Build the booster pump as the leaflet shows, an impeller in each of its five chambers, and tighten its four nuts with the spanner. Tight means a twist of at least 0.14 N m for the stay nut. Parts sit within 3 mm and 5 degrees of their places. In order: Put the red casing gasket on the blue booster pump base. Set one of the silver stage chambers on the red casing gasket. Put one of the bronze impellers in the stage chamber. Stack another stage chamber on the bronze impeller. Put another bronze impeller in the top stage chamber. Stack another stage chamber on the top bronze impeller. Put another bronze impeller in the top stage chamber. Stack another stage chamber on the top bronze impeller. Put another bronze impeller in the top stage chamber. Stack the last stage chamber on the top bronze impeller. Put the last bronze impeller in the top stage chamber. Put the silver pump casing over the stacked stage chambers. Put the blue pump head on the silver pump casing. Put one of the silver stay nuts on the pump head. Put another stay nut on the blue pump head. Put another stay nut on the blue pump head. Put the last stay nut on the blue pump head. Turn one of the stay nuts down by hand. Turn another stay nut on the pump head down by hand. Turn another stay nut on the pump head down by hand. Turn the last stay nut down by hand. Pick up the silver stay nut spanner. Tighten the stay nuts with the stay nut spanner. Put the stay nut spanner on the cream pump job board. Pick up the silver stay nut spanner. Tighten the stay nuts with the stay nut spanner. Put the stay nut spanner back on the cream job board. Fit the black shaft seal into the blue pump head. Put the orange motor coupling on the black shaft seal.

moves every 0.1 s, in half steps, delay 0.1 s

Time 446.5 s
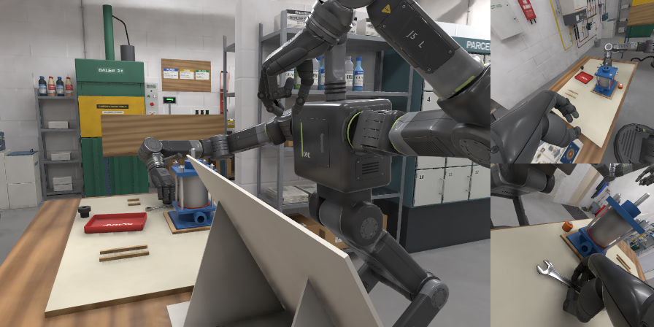C509 R440585536506600492563490423006t517532605i518561608m506543575r490540566l478539559e478542604 L518502409510593536597500475014t515468625i524438625m506439625r490460566l479461559e594509382

Ri500495500
Rt500498502i500499500
Rt500501500i500498498m500500499r500500499l500500499
Rt501502500i501497498m500500497r500500497l501500497
hold
Rt500502500m500500497r500500497
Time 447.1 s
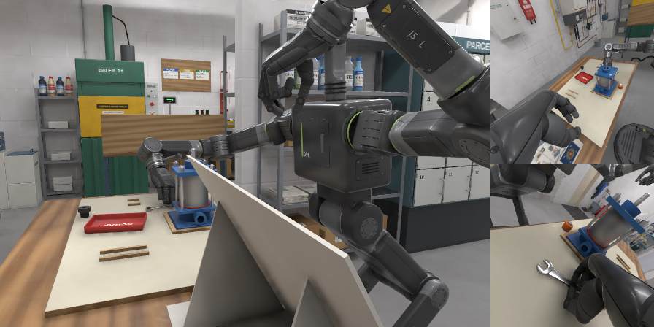C509 R440586536506600492563490423002t518534605i519558607m506543573r490540564l479539558e478543604 L519501409510593536597500475014t515468625i524438625m506439625r490460566l479461559e594509382

Ri500496499m500500497r500500497l501501498
Rm500500497l500500498
Rm500500497r500500497l500500498
Rm500500497l500500498
R503504501
R503500501m500500497r500501498l500501499
R503496501
